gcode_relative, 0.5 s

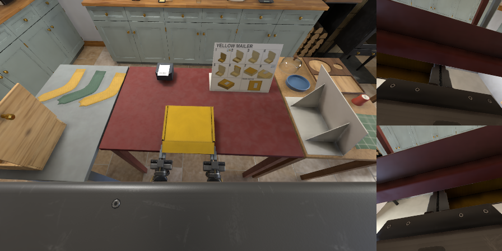R 392 -138 20, 99 -3 13, 3 100 0, 2. L 402 139 20, 99 -3 13, 3 100 -1, 3. Base. Head 0 60. Camera 117 0 755, 50 0 -87, 0 -100 0

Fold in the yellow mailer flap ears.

T1 G91 G1 X2.6 Y0.0 Z-1.1 A-0.1 B-2.4 C-0.4 S3.7
T2 G91 G1 X2.0 Y-0.1 Z-1.0 A0.1 B-2.3 C0.4 S5.1
